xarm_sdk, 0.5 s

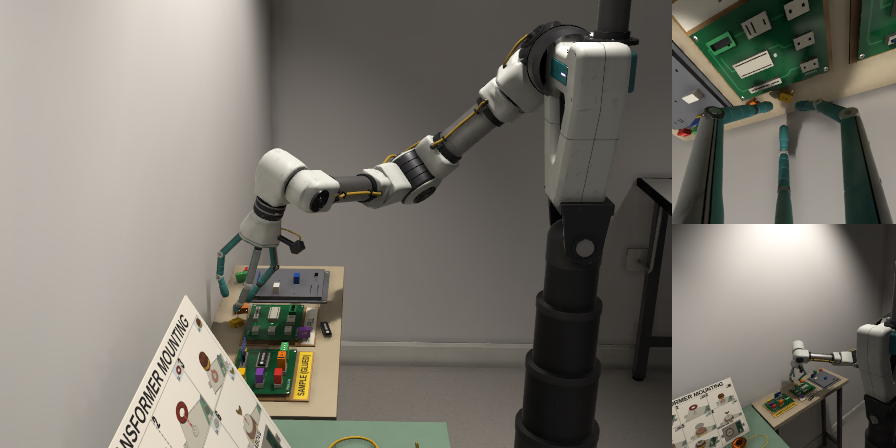R 646 -78 859, 34 -11 -93, 74 64 19, 39, tips 0 -26 200, 23 13 200, -22 13 199. Base. Camera 401 1415 1537, 3 -94 -33, -100 -3 0
arm.set_servo_cartesian([646.4, -78.2, 859.4, 168.3, 17.6, 127.2])
arm.set_gripper_position(189)
arm.move_thumb(0.0, -26.0, 199.6)
arm.move_index(22.5, 13.0, 199.8)
arm.move_middle(-22.3, 12.7, 199.5)
base.move(0.0, 0.0, 0.0)

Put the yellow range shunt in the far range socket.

arm.set_servo_cartesian([653.3, -78.5, 846.9, 169.8, 17.2, 123.3])
arm.set_gripper_position(190)
arm.move_index(22.6, 13.1, 199.8)
arm.move_middle(-22.6, 13.2, 199.4)
base.move(0.0, -0.1, 0.0)
